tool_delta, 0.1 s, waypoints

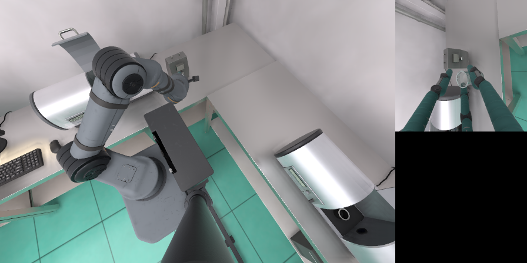R -93 641 570, -2 63 78, 88 38 -29, 46. Base. Head -120 69. Camera 966, 0 93 36, 100 0 0

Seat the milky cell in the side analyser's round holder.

R501500499500500500492 B500516481 E504500
